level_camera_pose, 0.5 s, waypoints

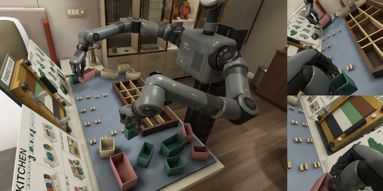R -338 496 913, 0 100 -2, -37 -2 -93, 0, tips 16 39 123, 24 54 124, 6 53 124, -13 41 59. L -10 491 501, 0 100 1, 64 1 -76, 26, tips 16 -24 123, 25 -66 125, 6 -67 125, -13 -42 59. Base. Camera 632, 4 56 83, 100 -7 0
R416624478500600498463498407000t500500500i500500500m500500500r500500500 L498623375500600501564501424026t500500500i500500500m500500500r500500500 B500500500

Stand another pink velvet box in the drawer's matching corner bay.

R416623478500600498463498407000t502515495i499492497m500494496r500501498 L498623375499600501564501423010t501495499i500504499m500501500
